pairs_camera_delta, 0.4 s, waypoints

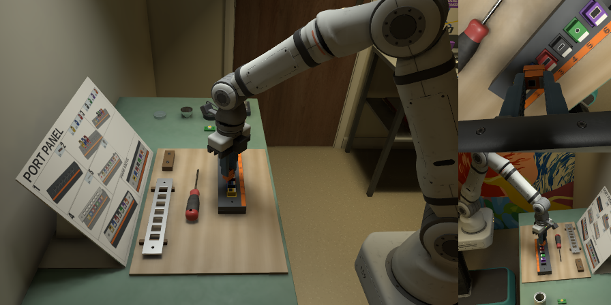R -1 43 902, -2 80 59, 66 -43 61, 20. Base. Camera 674, 3 -80 -60

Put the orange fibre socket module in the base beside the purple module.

position x=+3 y=-59 z=+83 rotation rx=-0.5 ry=+30.7 rz=+22.9 grip=-20
